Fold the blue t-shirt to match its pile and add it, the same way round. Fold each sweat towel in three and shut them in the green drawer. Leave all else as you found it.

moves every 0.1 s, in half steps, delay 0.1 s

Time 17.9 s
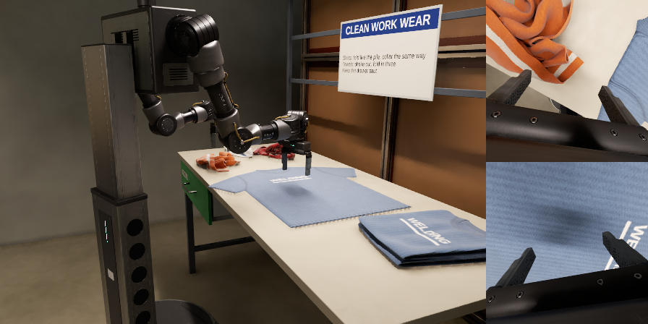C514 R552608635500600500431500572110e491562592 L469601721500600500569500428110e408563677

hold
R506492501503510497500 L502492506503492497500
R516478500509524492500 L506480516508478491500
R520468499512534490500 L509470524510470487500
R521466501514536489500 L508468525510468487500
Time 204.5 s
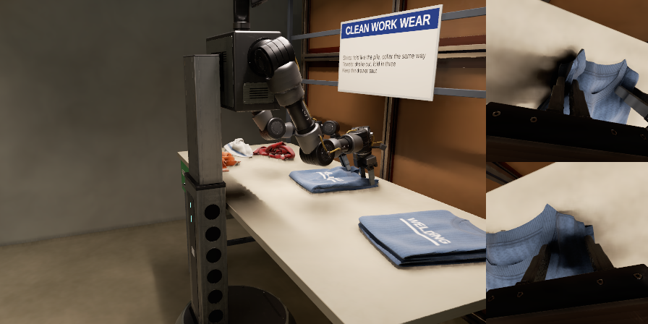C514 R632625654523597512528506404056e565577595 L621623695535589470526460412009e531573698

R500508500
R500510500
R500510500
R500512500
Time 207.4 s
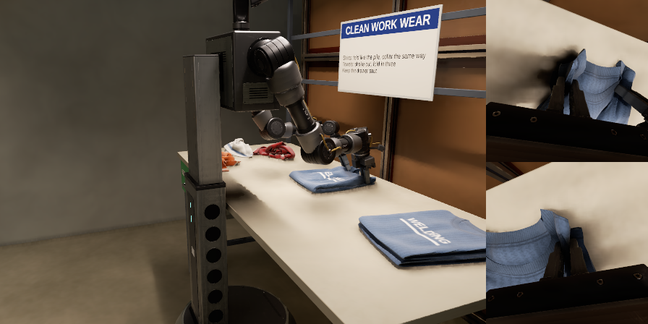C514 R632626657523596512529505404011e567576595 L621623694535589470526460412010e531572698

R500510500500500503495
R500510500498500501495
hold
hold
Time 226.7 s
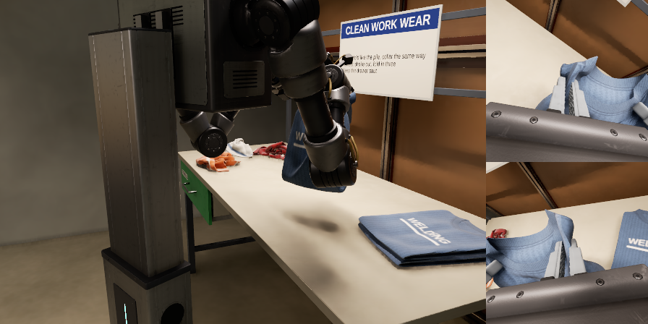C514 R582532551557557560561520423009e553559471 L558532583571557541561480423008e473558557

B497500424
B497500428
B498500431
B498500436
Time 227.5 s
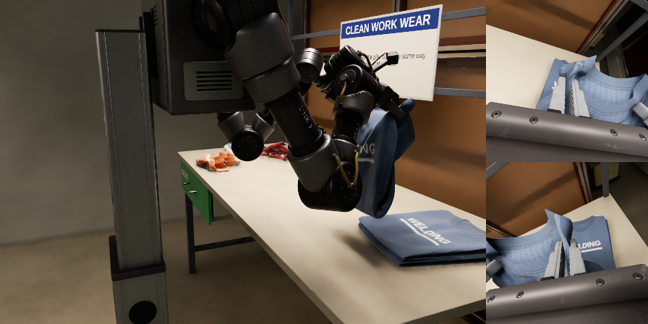C514 R600532499575557534527520406009e543559434 L591532538581557511527481406008e503558545

R497498503 L497500503 B499500469
R500500503 B499500477
L500500503 B499500484
R500500503 L498498504 B500500492
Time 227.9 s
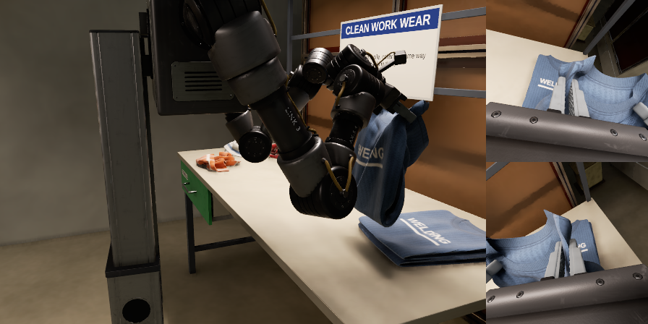C514 R602532483579557525516520403009e538559427 L596532522582557502516480403008e509558540

hold
L498500501
hold
hold
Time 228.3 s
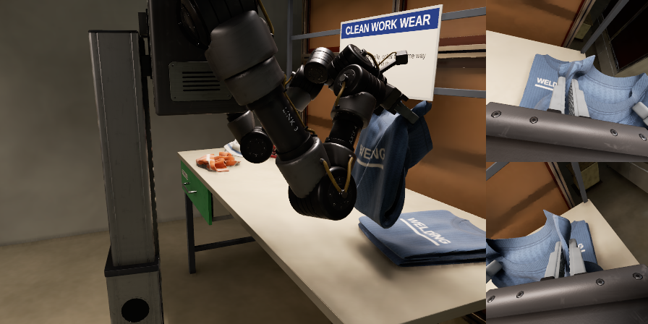C514 R602532481579557524515520403009e538558425 L597532521582557501515480403008e510558539

hold
hold
hold
hold
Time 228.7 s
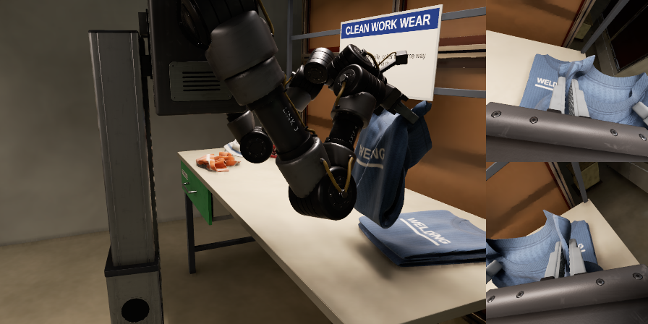C514 R602532481579557524515520403009e538558425 L597532521582557501515480403008e510558539

hold
hold
hold
hold
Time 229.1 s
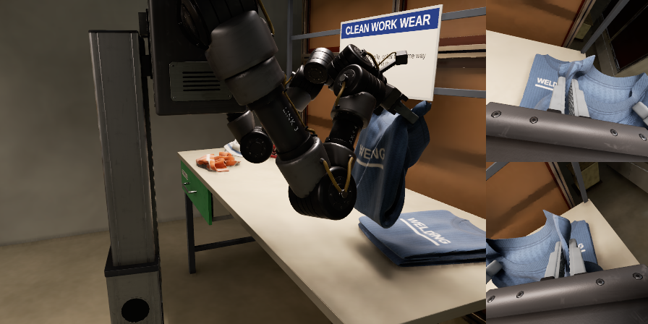C514 R602532482579557524515520403009e538558425 L597532521582557501515480403008e510558539

hold
hold
hold
hold
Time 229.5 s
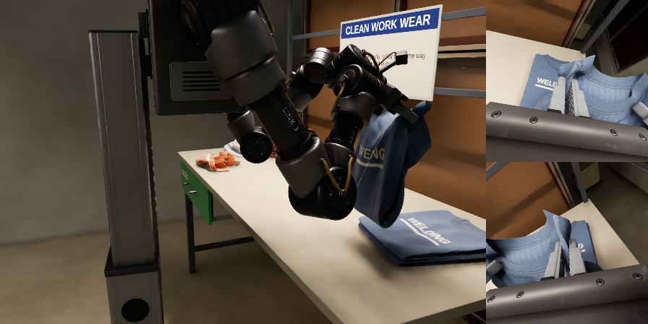C514 R602532482579557524515520403009e538558425 L597532521582557501515480403008e510558539

hold
hold
hold
hold
hold
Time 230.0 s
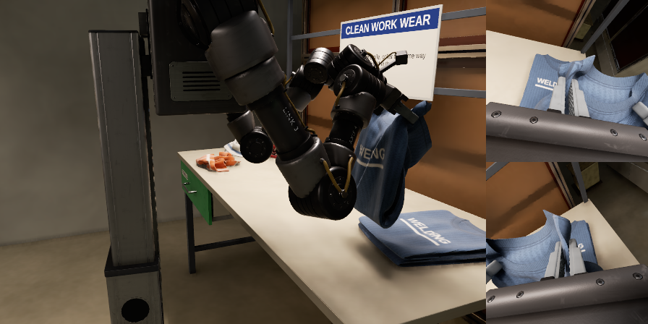C514 R602532482579557524515520403009e538558425 L597532521582557501515480403008e510558539

hold
hold
R510508510 L510508510
R522518518500500503500 L521518519500500503500
R531522521 L528524524
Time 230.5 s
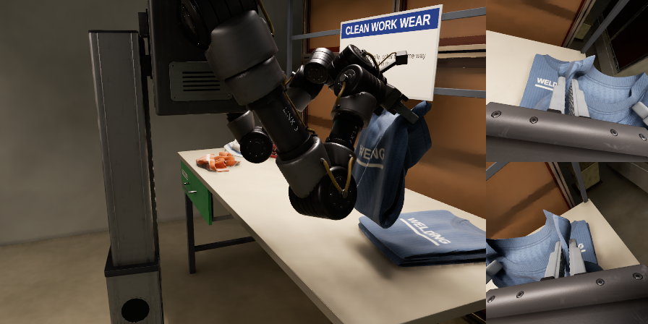C514 R602533482579557524515520403009e539558425 L597532521582557501515480403008e510558540

R530522524500498503500 L529522523
R529520523498498504500 L529520523500500503500
R528520521 L526520522
R525520521500498503500 L525522521
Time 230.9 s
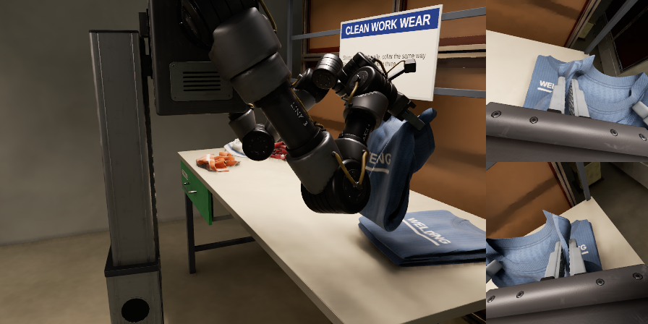C514 R609537487577559524516520403009e544555423 L603537526581559501515480403008e511557545

R528520521500498503500 L526522522500498500500
R528522524 L526522522500498503500
R528522521500500503500 L523522522
R520528512499498506500 L519528513498502504500
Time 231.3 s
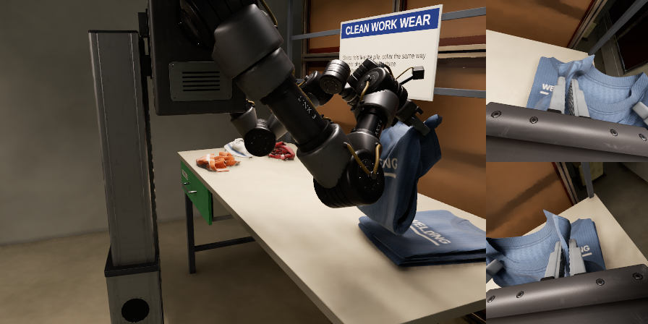C514 R614542492576560525516520403009e550551421 L609542531580560502517480403008e513555554

R512536505501498507500 L512536505499502506500
R506540501498500507500 L507540499498502507500
R509538498498500507500 L507540502499502506500
R508540501499498508500 L508542501501502507500
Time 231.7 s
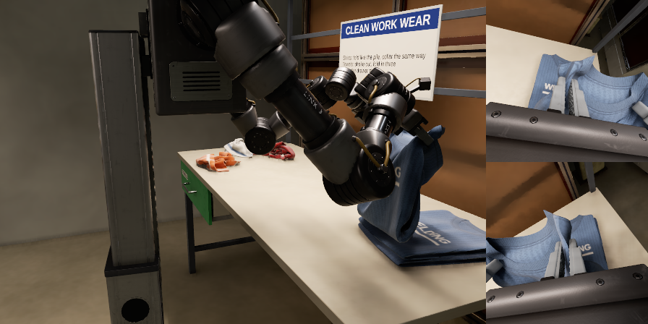C514 R618549494573563525517520403009e553549419 L612549533577563500517480403008e512555558

R510540502499498508500 L511540504499502508500
R518534503499500506500 L517532504498502507500e509492508
R525526502499500506500 L524526504499502506500e517486514
R531524503499500506500 L529522504501500504500e520484512
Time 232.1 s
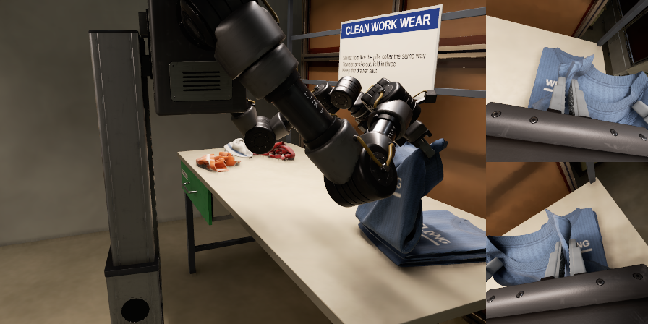C514 R621557494569567526517520403009e554548417 L615557533574567499516480403008e513554560

R531524506499500506500 L529524504499502506500e519486505
R531522503498500504500 L531522506498502504500e519484505
R529522504498500504500 L531522506498502504500
R529520504499500506500 L529522507499500506500
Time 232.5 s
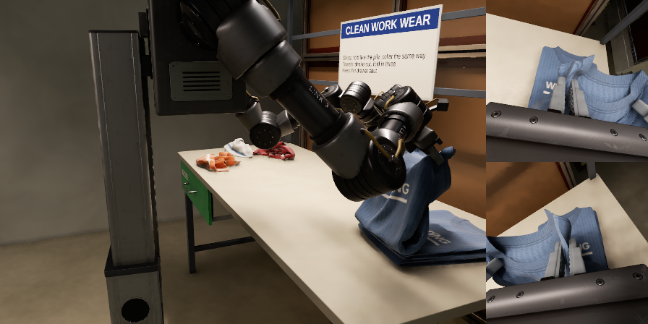C514 R627562495566570526517520403009e557545418 L621562534571570498516480403008e517551562

R529522504499498506500 L529522507499500506500
R529524504499498506500 L529522504499502506500
R531524503498500504500 L529522504499502506500
R529526504498500507500 L531526506499502506500
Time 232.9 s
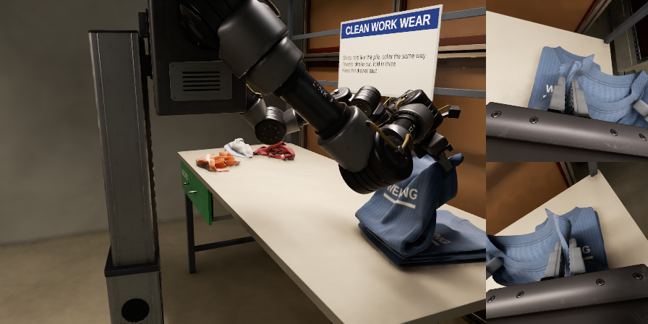C514 R634567496563573526517520404009e560542419 L628567535568573497517480403008e522547562

R531528506498500507500 L531530506499502506500
R531532506499500506500 L531532506499502506500
R531530506499500506500 L531532506499502506500
R531532503498498507500 L531530506499502506500
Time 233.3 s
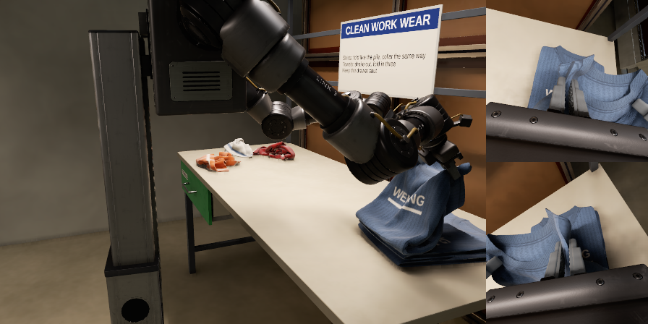C514 R640573498560576526516520403009e563538423 L634573536565576496516480403008e527543561

R532530504498498507500 L531530506499500506500
R531532506499500506500 L531530506499500506500
R528528505499500506500 L529530507499502506500
R517518502 L517518504
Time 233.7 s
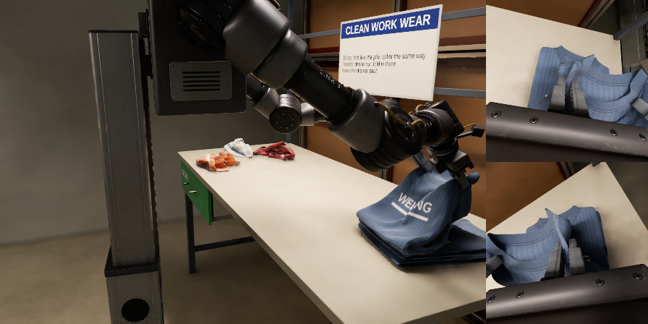C514 R647580499556579526517520403009e567533428 L641580538562578495517480403008e533536558

L506506501500500503500
hold
L497496500
hold
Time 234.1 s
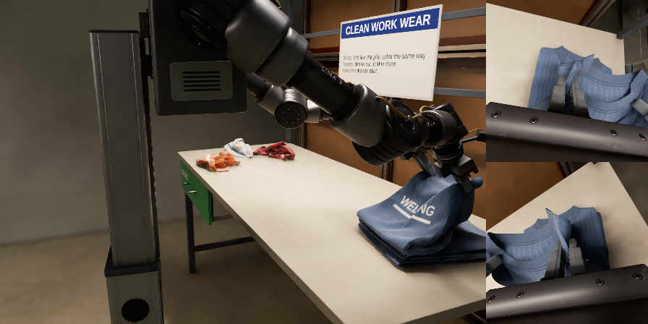C514 R649583499555580526517520403009e568531430 L644583538560580494517480404008e536533557

hold
hold
L498500501
R496500498 L494498499 B502500500
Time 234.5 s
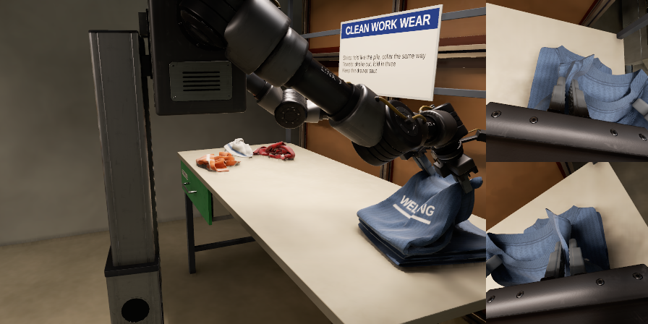C514 R649583499555580526517520403009e567531430 L644583538560580494517480404008e536533557

R493500498 L492498499 B503500500
R492500496 L493500498 B504500500
R490502498 L492502499 B505500500
R487500497 L487500497 B507500500
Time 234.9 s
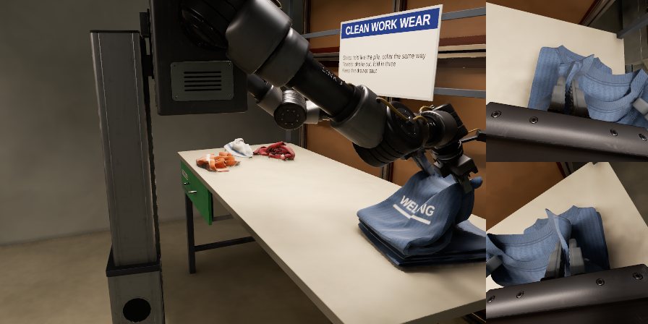C514 R649583499555580526517520403009e568532429 L643583538560580494517480404008e536535557

R485500497 L485500497 B508500500
R483498496e488518492 L483500496 B509500500
R481500493 L481500495 B509500500
R479500494 L478500495 B510500500
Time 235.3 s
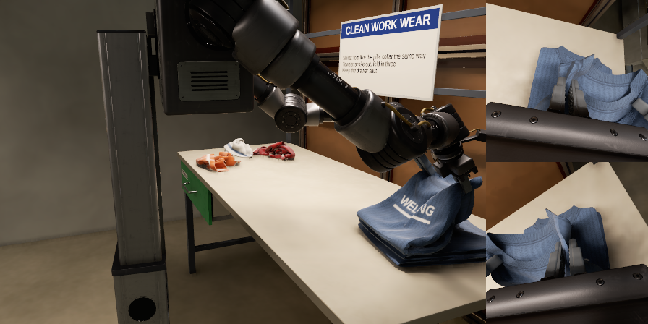C514 R649583499555580526517520403009e570535428 L644583538560580494517480403008e537537559

R476500494 L476498494 B511500500
R474500493 L475500495 B513500500
R475500495 L475502495 B513500500
R472500495 L472500495 B514500500
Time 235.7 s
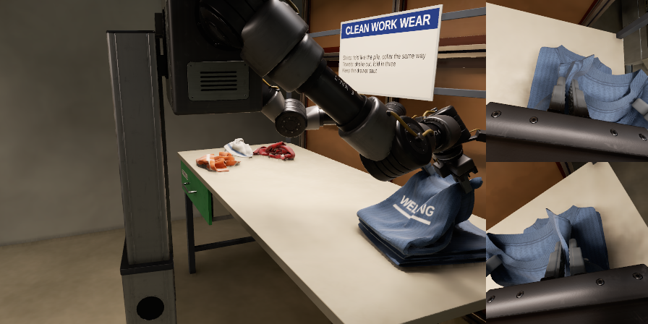C514 R649583499555579526517520403009e571539426 L643583538560580494517480403008e537542561

R471500493 L470500491 B515500500
R470500491 L468500493e478518508 B515500500
R468500493 L468500493 B516500500
R468500493 L468500493 B516500500
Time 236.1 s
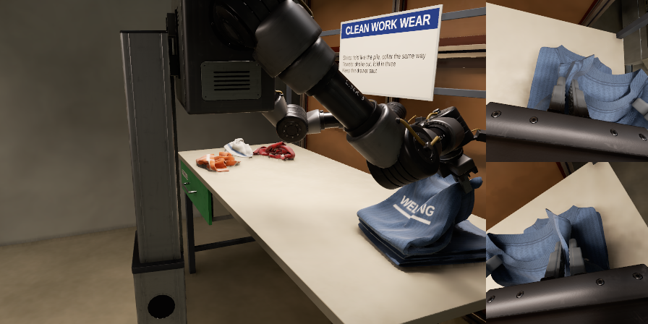C514 R649583499555580526517520403009e574542424 L643583538560580494517480403008e539546563

R467500491 L468500493 B517500500
R467500491 L465500492 B517500500
R467500491 L465500492 B517500500
R465500492 L465500492 B517500500
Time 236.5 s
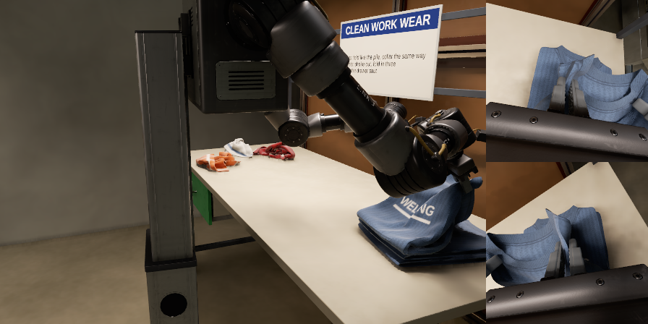C514 R649583499555580526517520403009e578546423 L643583538560580494517480403008e540550565

R464500491 L465500492 B517500500
R465500492 L467500491 B517500500
R465500492 L464500491 B518500500
R467500491 L467500491 B517500500
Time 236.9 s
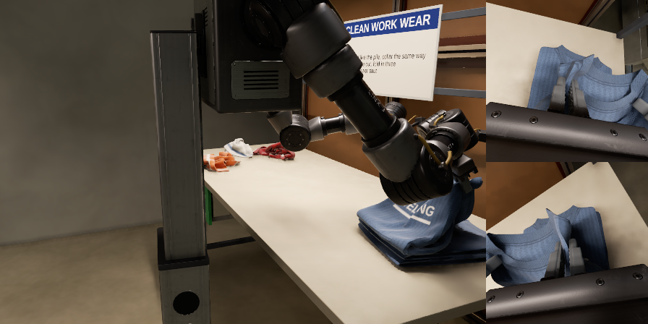C514 R649582499555579526517520403009e580550422 L643583538560580494517480403008e542555566

R467502491 L468502493 B516500500
R467500491 L468498493 B516500500
R468498493 L467498491 B516500500
R468500493 L468500493 B516500500
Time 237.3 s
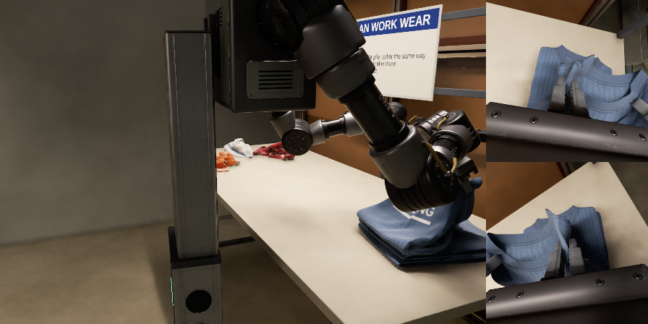C514 R649583499555580526517520403009e583553422 L643583538560580494517480403008e543558566

R471502493 L471502493 B515500500
R474502493 L472500495 B514500500
R472500495 L472498495 B513500500
R474498493 L474500493e482508500 B513500500
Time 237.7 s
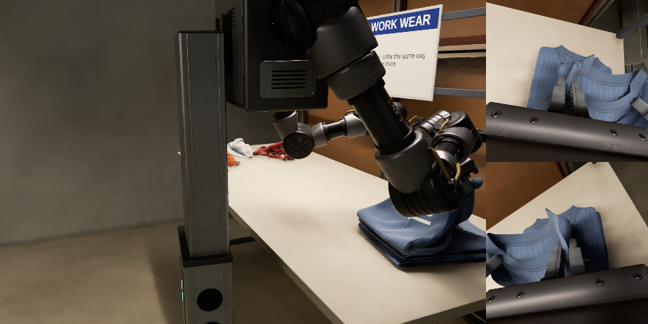C514 R649583499555580526517520403009e585556422 L644583538560580494517480403008e544561566

R475500495 L476500494e484506503 B512500500
R479500497e474514503 L479500497 B511500500
R481502495e474514503 L479500497 B509500500
R481498495e481510502 L481498495 B509500499
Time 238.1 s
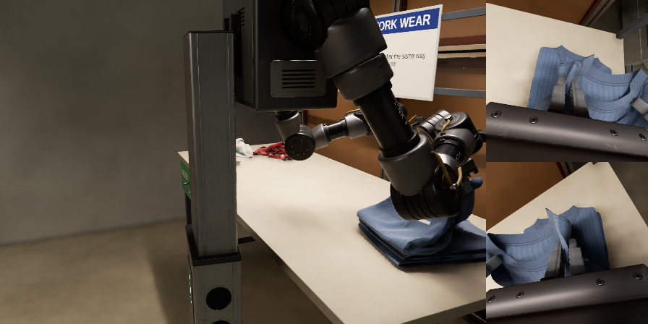C514 R649583499555580526517520403009e585559423 L644583538560580494517480403008e546563567

R482498494e489506499 L483498496 B508500500
R486500496e489504499 L487500497 B507500500
R490500498e490504500 L490502498 B505500500
R492500499e491502502 L492500499 B504500500
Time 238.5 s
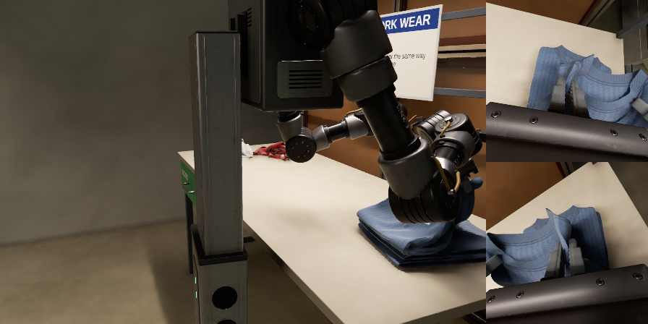C514 R649583499555580526517520403009e586561424 L643583538560580494517480403008e546564566

R493500498e494502502 L492500499 B503500500
Re496502501
R499498498
hold
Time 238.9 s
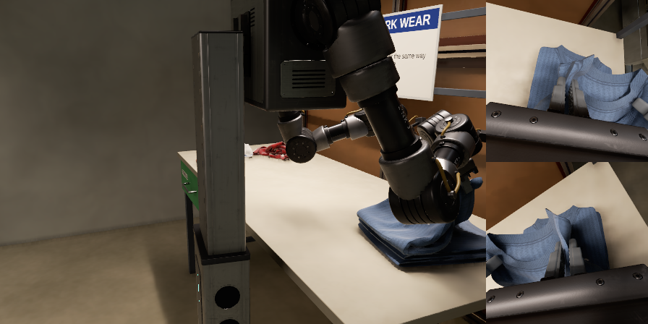C514 R649583499555580526517520403009e586561424 L643583538560580494517480403008e546565566

hold
hold
hold
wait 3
R508512501498500504500 L510512502500502503500
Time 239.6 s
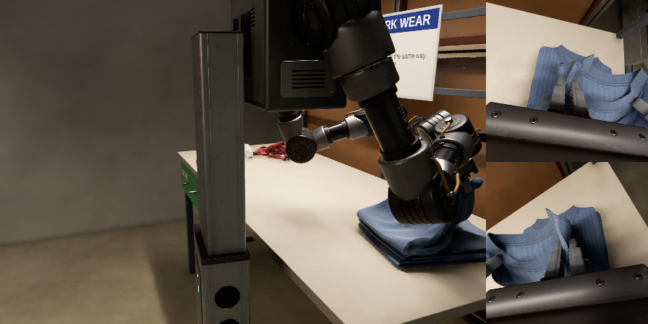C514 R649583499555580526517520403009e585561424 L643583538560580494517480403008e546565566

R518526503498500507500 L519526505498502507500
R525532505499498508500 L525532505499502508500
R527534504498498510500 L525532505499502508500
R524534504498498510500 L524532504500502510500
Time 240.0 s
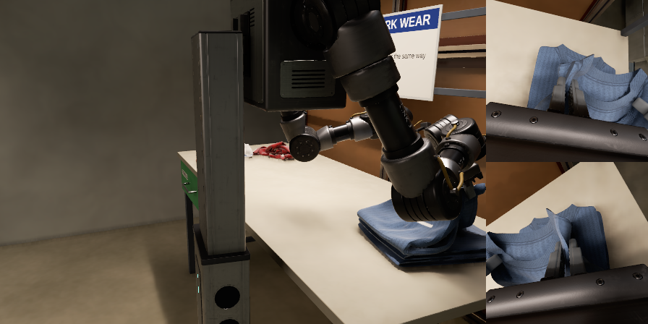C514 R652587500551582526517520403009e587560425 L647587539557582493517480404008e549563566

R522530505499500508500 L522530505498502510500
R521530503499500508500 L522530505498502510500
R524530504498498510500 L522530505499502508500
R525532502498498510500 L524532504499502508500
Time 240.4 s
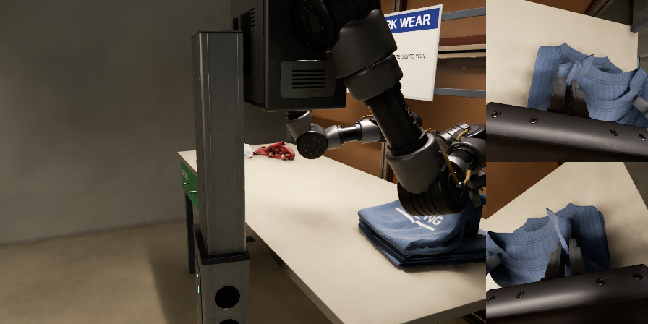C514 R657594501546585525516520403009e591558427 L652594539551586491517480404008e555561566

R524532504498498510500 L524532506499504508500
R521536503498498510500 L522534505498504510500
R520536502499498511500 L519536505499502511500
R520538502499500511500 L518538503499502511500
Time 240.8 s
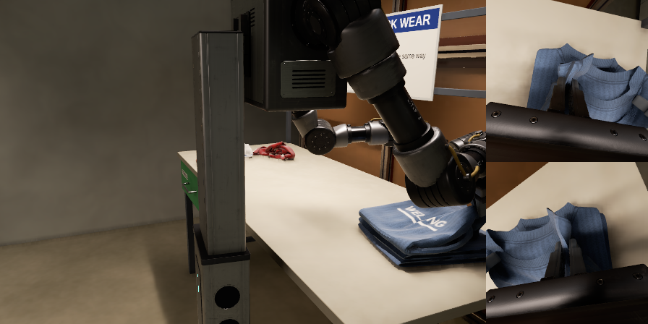C514 R663602502538589525517520403009e596555431 L657602541544589489516480403008e561558566

R520538502499500511500 L518538503499502511500
R518540503496498511500 L518538503499502511500
R518536503498498510500 L517538504498502510500
R514532501499498508500 L514532504499502508500
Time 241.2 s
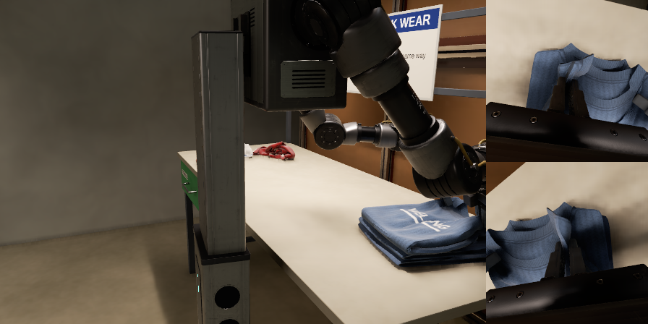C514 R667610502530592524517520403009e601552435 L661610541536592487517480403008e569553565

R508524501498500507500 L511524504499502506500
R508522501499500506500 L508520501499502506500
R508520501498500504500 L507522502499502506500
R506516501 L505518503
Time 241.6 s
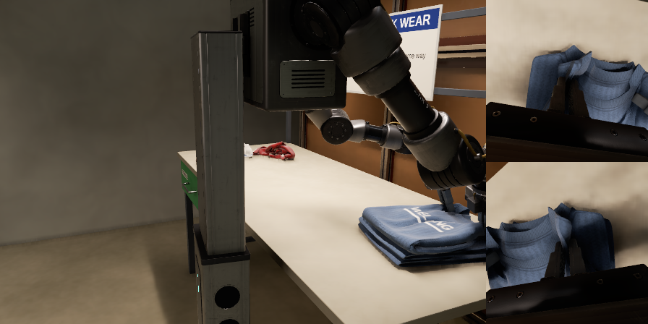C514 R669615503525594524516520403009e605548438 L663615541531594486517480403008e574549564

R504510499498500501500
hold
hold
hold
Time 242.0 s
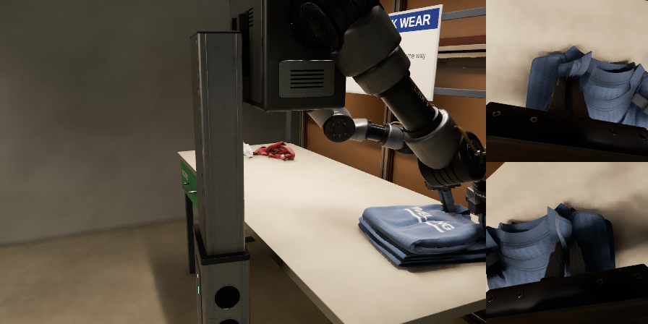C514 R669616503524594524516520403009e606547440 L664615541531594485516480403007e576547564

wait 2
R503506500 L500510503
R502506499500500500510 L500508503501500502507
R503506497500500500505 L499508506
R505504493498500501511 L501508507501498502513
R504504492 L501504507
R502500493499500498511 L498500507500500500505
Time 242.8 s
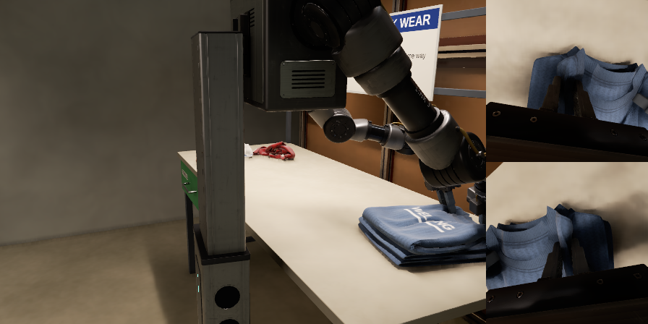C514 R670616502524594524516520403015e606547439 L664616542530594486517480403021e576547564

R499500493
R501498494500500500506 L497500505502500499506
R502498493500500500500e493504498 L498500507
R502498493500500500506 L499500506500500500506
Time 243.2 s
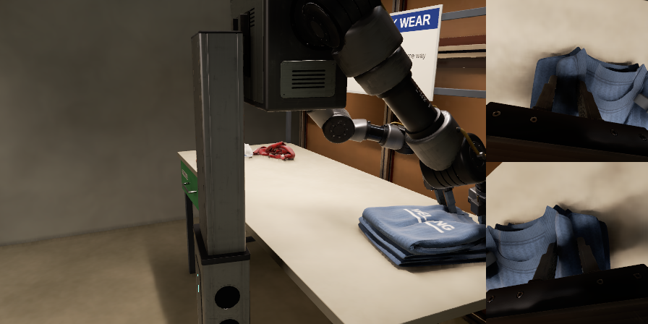C514 R670616501524594523517520403032e606547438 L664616543531594486517480403032e576548565

R499500493 L499500506
R499500493500500500506 L499500506500500500506
R502500493 L499498506
R502498493500500500506 L498498504500500500506
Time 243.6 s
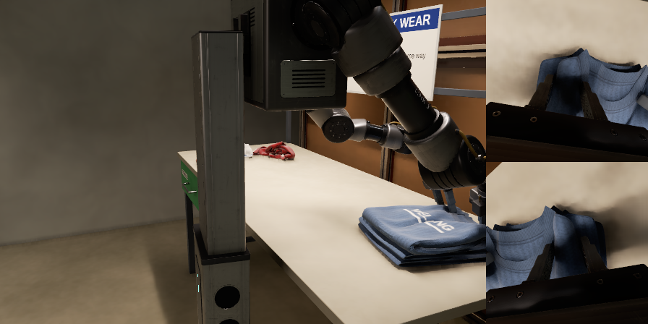C514 R670616499524594524517520403044e605548437 L663616545530594486517480403044e575548566

R502498493 L498500504
R501500494 L499500506
hold
R499500498
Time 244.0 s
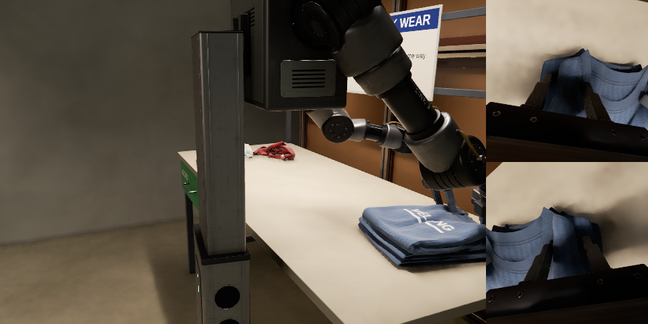C514 R671616498524594524517520403050e605548437 L663615546530594486517480403050e575548566

hold
hold
R500494500 L500494500
R500470500 L500470500
R500450500 L499450498
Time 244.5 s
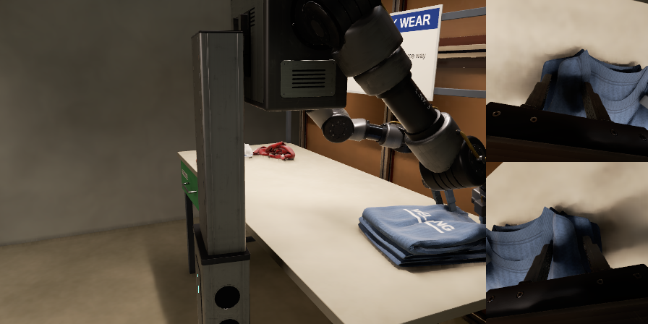C514 R670615498524594523517520403050e605548436 L663614546530594486517480403050e575548566

R500460500 L499460498e493510485
Le487516469
R500498500 L500498500e482518460
Le483516457
